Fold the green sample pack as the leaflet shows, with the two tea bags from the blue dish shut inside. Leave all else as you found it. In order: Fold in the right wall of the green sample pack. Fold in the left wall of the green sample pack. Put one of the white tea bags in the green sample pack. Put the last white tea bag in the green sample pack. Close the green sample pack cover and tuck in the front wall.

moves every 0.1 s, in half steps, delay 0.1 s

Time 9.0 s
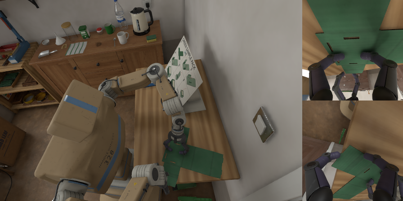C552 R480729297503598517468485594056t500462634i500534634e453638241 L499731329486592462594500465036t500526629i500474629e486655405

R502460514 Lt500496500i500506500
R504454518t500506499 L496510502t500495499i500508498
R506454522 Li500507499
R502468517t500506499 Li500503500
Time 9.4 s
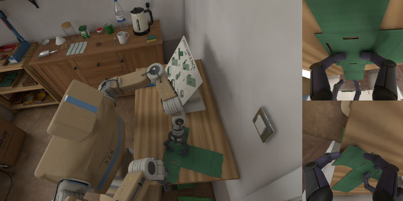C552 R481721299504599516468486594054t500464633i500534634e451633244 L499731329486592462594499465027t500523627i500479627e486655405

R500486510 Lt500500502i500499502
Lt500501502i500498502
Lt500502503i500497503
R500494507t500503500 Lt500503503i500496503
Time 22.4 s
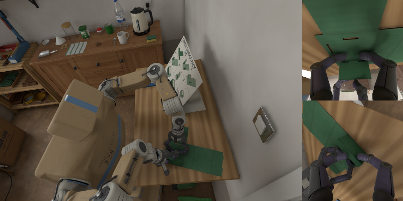C552 R492721317538591515415541468023t500479629i500518630e453631259 L499731329486591462594499465028t500524628i500479628e486655405

R495506494500524497500t500503501
R496506495500520497500t500503501
hold
hold
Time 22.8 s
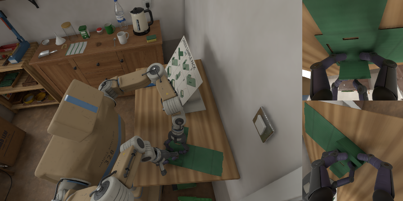C552 R492721316541591510412542479022t500481629i500519630e453630263 L499731329486591462594499465028t500524628i500479628e486655405

R498508496499506502500t500495502i500508501 L497504498496502489500
R499508494499510502500t500492503i500510501 L496498495490506477500t500503502i500495502
R500508493500512500500t500490503i500510500 L498494493486506472500t500504502i500494503
R503508492500512500500t500491503i500504499 L499490492486506472500i500494503
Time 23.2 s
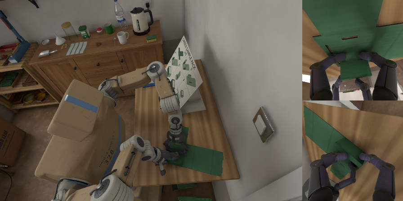C552 R492721316541591508411542483031t500478629i500526631e453630264 L499731329495591458592488463032t500526630i500478628e486655408

R503506492498510499500t500492503i500500499 L497492490492512481500t500502500
R502506494498510499500 L494496491497518490500i500495503
R500506493500510500500 L494498491501522496500i500495503
R499506494500510500500i500499500 L494498491501520498500i500495503
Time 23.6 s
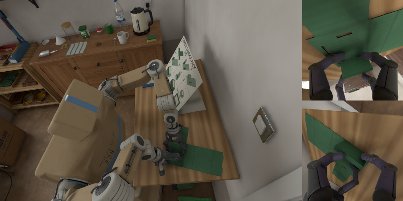C552 R493722315542590505410543490040t500471630i500527630e453631266 L499729328501589454586476455037t500528630i500475629e485655412

L493498490504510505500i500495503
R501504496498506499500t500499502 L491498488508500513500i500495503
Rt500501501 L491496488510494517500
R500504493498504499500 L493496490508490516500
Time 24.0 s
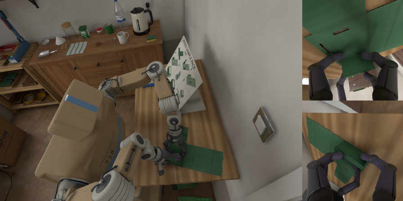C552 R493722315544590503410544494041t500470630i500527630e453631267 L498729326493590458585483449041t500528630i500471632e485654407

R499504494498504499500t500501501 L493496490506484515500i500499500
Rt500501502 L491494488505480514500i500502498
R500504497501502498500t500502502 L491494488506476512500i500503498
R500504497501502496500 L491496488504478511500
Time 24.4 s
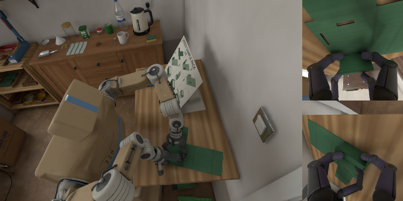C552 R493722314545589502411545495039t500471630i500527630e453631268 L497729324488591461591495460042t500528630i500470632e485654402

R497502498499502494500 L492498487502488504500
R497500498499502494500t500501501 L492500487498502493500
Rt500502501 L494504491493508482500
R498500499 L495508494490510477500e501502518
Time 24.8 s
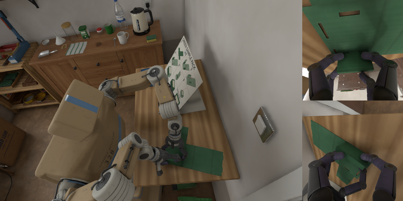C552 R494722314548587502413548497038t500472631i500527630e453630269 L496729321490591460594495465040t500528630i500472631e485655400

Rt500502500 L495508496494510485500
L495510496499508494500
Lt500500501
hold
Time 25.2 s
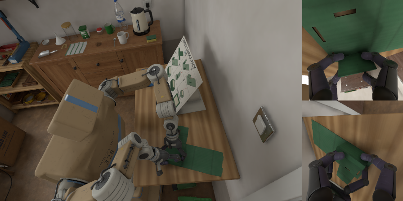C552 R494722314549587502413549497037t500473631i500527630e453630269 L496730321496590457591485461040t500528629i500472629e486655403

L498506499500502500500
Rt500501499 Li500500502
Li500500503
R497502500 L497506498501508498500
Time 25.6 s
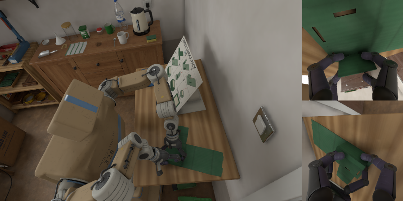C552 R494722314548587502413548497038t500473630i500527630e453630269 L496730321496590457591485460039t500528630i500473629e486655403

R498502503 L498506496501514498500t500500501i500499503
R498502503500502500500t500502500 L498506496501516498500i500499503
L498508496503514500500
R497504500 L498508496503512500500i500499503
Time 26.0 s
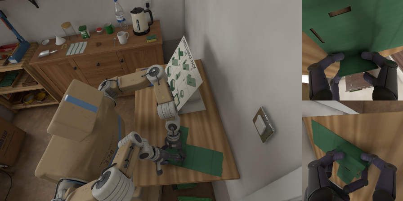C552 R494722315549587502413549498038t500473630i500527630e453630270 L495730320492591458587486453040t500529631i500473630e485655401

L498508496500510500500
L497508498500508500500i500498504
R496504502 L497508498502506501500t500499500
R496506502499500502500
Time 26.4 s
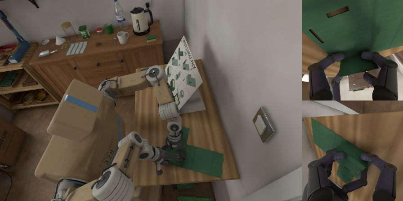C552 R494722314549587501413549498037t500473629i500527630e453631270 L495730320489591460585487449039t500529631i500473630e485654400

R496510502t500502501 L497510498503502502500
R496512502499500504500 L497510498503500502500
R496514499t500502502 L497510498502498501500
R496512499499498504500e502504501 L499508502500488500500i500497504
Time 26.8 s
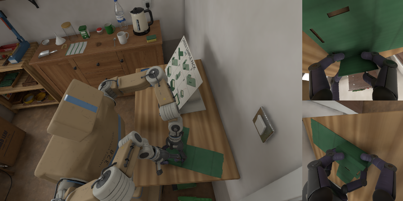C552 R494722315548588501412548499038t500472629i500526630e453631270 L495730320487591461586490449039t500528630i500473630e485654398

R496510499499496504500t500503503 L499508504498478499500
R497508498499494502500 L499506504498478499500i500496504
R496504495500492500500 L500506503500484497500
R495500494500490500500 L499506502500490497500i500494504
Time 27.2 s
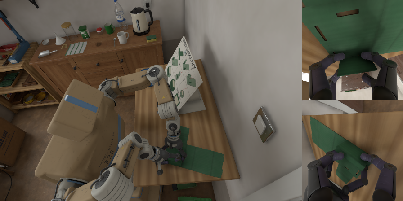C552 R494722315548588503412548496038t500472630i500526630e453630269 L495730321493591458592490461037t500528631i500474630e486655401

R494494491498490499500t500504502 L499506502500494497500
R494490491499492494500 L499506502500496497500i500494504
R494486491502492491500t500503500 L499504502500496497500t500501499
Li500493504
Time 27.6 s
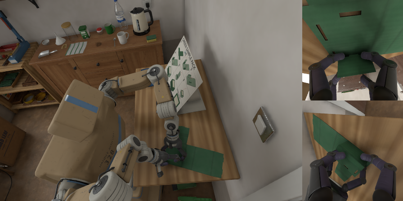C552 R493720313550586506414551490035t500475632i500526630e452629266 L496730321496591458593488465038t500528631i500474630e486655402

R497494498500498497500t500499499
Rt500498499 L497506500
Rt500497499 Li500493504
R497498500t500498499
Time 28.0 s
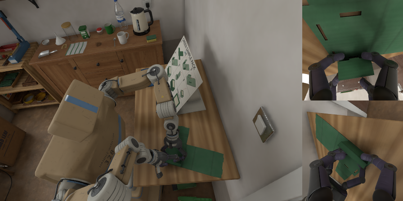C552 R493719313552585507416552488036t500474631i500527631e451628265 L496730321496591458593488466039t500529630i500473630e486655403

Lt500500501
R499498502501504498500 L497506500500504500500
R500500503500512493500i500499500 L496508499500512500500i500492504
R501500506500514493500 L496508499500516500500
R500502507501510496500 L496508499501514498500
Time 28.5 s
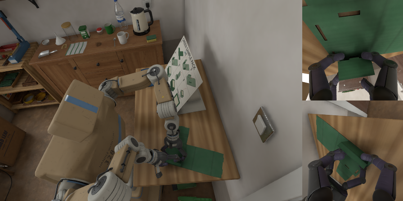C552 R493720313554584505416554492037t500473630i500527631e451628267 L496730321494591458592488463039t500529630i500473630e486655402

R501504506500504500500 L496508499503510500500
R500506503500498507500 L497508500502506501500
R499508504499496512500 L497508500500504500500i500491504
R498508503499500512500 Lt500499499
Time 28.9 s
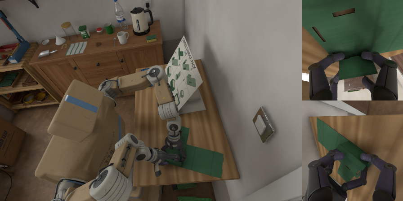C552 R494721314554584503416554495037t500473630i500526630e452629270 L495730320490591459589490456039t500529631i500473630e485655400

R498508503501504508500 L497508500501502498500i500490505
R499508502501510506500
R499508502500510503500t500501502i500501501
hold
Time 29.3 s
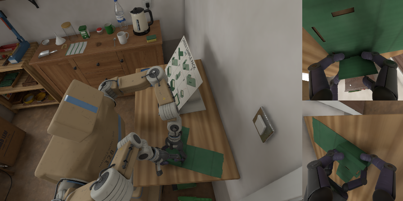C552 R494721314549587502413549497037t500472629i500526630e452630269 L495730320489591460589490455039t500529631i500473629e485655399

Rt500502503 Lt500499498i500489506
Ri500502501
hold
Rt500502503 L497506500497506498500i500488507
L496506499498512496500t500498498
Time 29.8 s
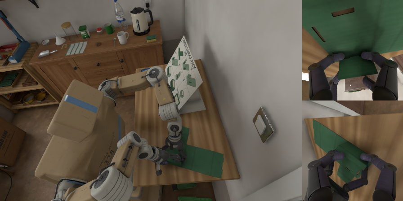C552 R494721314549587501413549498037t500473629i500526630e452630270 L495730320489591461588491454039t500529631i500473629e485655399

R498510503501502506500i500501501 L497506498499516494500
R496510505 L497506498499514494500i500487507
R496512505501500506500t500501504 L497506498498510496500
R497508500499500504500
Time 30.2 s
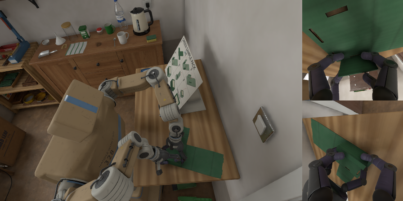C552 R494722315548588501412548499038t500473631i500527631e453630270 L495730320486591462584490446039t500527629i500472630e485654397

R498510499499500504500
R498514499498500506500t500501502 L496510502500502500500t500500501
R498516499i500499500 Lt500501501
hold
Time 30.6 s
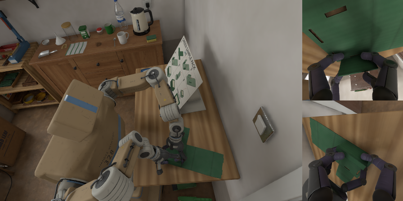C552 R494722315546589501411546499038t500473630i500527631e453630270 L495730320485591462584491446039t500527629i500472630e485654397

R497514498t500502502 Lt500501501
Rt500501500i500497499 Li500488506
Rt500503499i500494498
Rt500505499i500492498 L497510500501498498500
R495512496i500493498 L498508503498492499500
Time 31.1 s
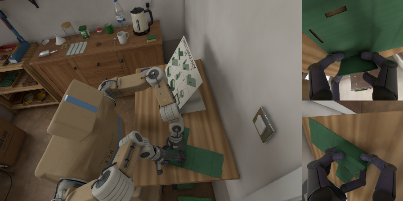C552 R494722315546589501411546498038t500471629i500526630e453631270 L495730320486591462584491446040t500528630i500472630e485654397

R495510496500502503500 L496508505498488499500
R494510495i500499500 L496508505498484499500i500489506
Rt500503501i500501500 L496508505498488499500
Ri500502501 L495508504498494499500
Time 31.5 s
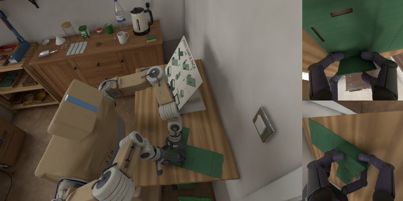C552 R494722314546589501411546499032t500473628i500521629e453631270 L495730320489591460589490455040t500528630i500472631e485655399

Rt500502502i500503501 L496510502
Rt500501503i500505502
R494508495
Rt500501504
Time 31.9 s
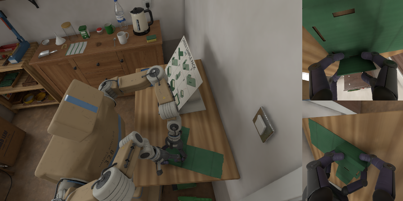C552 R493722314546589501411546500036t500472628i500524630e453631270 L496730320490591459589490456040t500528630i500472631e486655400

Li500489505
Rt500502503 L496510502501500498500
R498504496498498499500t500503503
R498500496500496497500
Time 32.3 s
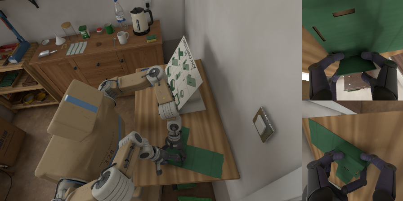C552 R493722314546589501411546499038t500471629i500526631e453631270 L496730320490591459589490456040t500528630i500472631e486655400

R495496496498496496500t500503503
R495494496498496496500
Rt500502501
R497498500t500502499
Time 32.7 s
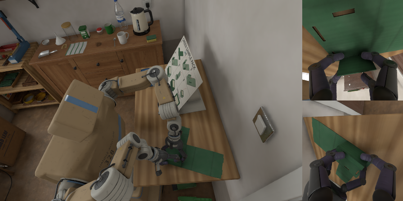C552 R493721314549587502413549496036t500474633i500526631e452630269 L496730320490591459589490456040t500528630i500472631e485655400

Li500489504
Rt500501498
Rt500500498
Rt500499499
Rt500499499
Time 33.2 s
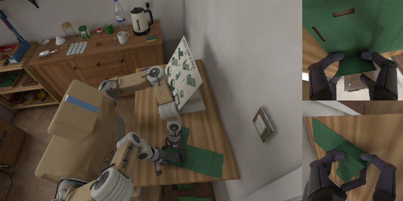C552 R493721314549587502413549496035t500475631i500526631e452630269 L496730320490591459589490456040t500528630i500472631e485655400

L496508502
R497494498500496500500t500499500
R496486495500490500500t500499500
R498480493502488501500t500499500
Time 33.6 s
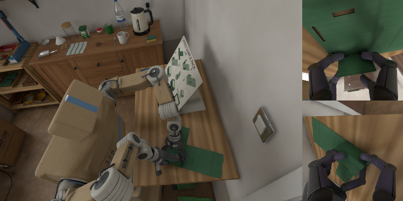C552 R493721314549587502413549495036t500474630i500526631e452629269 L496730320490591459589490456040t500528630i500472631e485655400

R498486496502492501500
R497494500500496500500
R497498500
Li500490504
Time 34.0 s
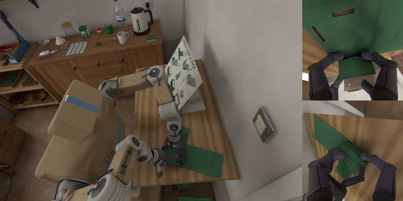C552 R493719313548587506413549490037t500473630i500527631e451628265 L496730320491591459589490456040t500528630i500472631e485655400

R499500502500502497500 L496508502500502500500
R500502503502508491500i500500499e500498520 L494508501501508498500
R500504503501510488500 L494508501501510498500
R499506504500508490500 L496508499501510498500
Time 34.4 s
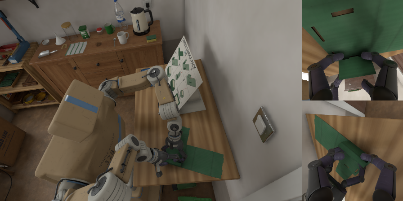C552 R493719313551586505414551492037t500473630i500527631e451628266 L495730320490591460588490454040t500528630i500472630e485655400

R499508504500504497500
R499508504501502506500 L496508502500504500500i500491505
R500508503500500510500i500500501 Lt500500499
R499510502499500512500
